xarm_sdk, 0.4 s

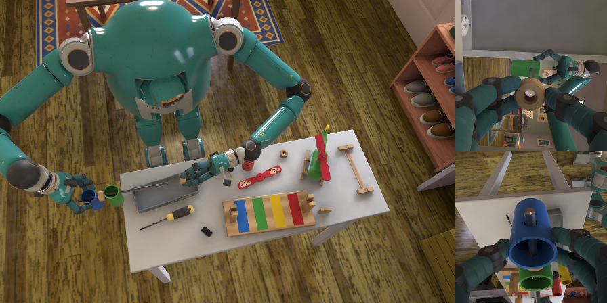R 439 -282 216, 2 38 -93, -100 3 -1, 36, tips 0 -27 145, 12 26 146, -12 26 146. L 434 18 204, 21 -98 -4, 0 -4 100, 22, tips 0 21 145, 12 -18 146, -12 -18 146. Base. Camera 853 -1 1238, -42 15 -90, 23 97 6
right.set_servo_cartesian([439.4, -281.8, 215.8, -179.7, 22.1, -91.5])
right.set_gripper_position(243)
right.move_thumb(0.0, -26.8, 145.2)
right.move_index(11.5, 26.3, 146.0)
right.move_middle(-11.5, 26.3, 146.1)
left.set_servo_cartesian([433.9, 18.0, 204.5, 92.2, -0.7, 11.9])
left.set_gripper_position(145)
left.move_thumb(0.0, 20.6, 144.7)
left.move_index(11.5, -17.8, 146.4)
left.move_middle(-11.5, -18.4, 146.5)
base.move(0.0, 0.0, 0.0)

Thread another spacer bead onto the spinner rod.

right.set_servo_cartesian([439.4, -281.9, 216.1, -179.7, 22.3, -91.5])
right.set_gripper_position(143)
right.move_thumb(0.0, 7.8, 129.3)
right.move_index(11.5, 1.0, 137.7)
right.move_middle(-11.5, -1.1, 135.8)
left.set_servo_cartesian([435.9, 2.8, 203.8, 92.2, -0.7, 11.0])
left.set_gripper_position(47)
left.move_thumb(0.0, 8.1, 140.2)
left.move_index(11.5, -8.4, 143.4)
left.move_middle(-11.5, -8.7, 143.4)
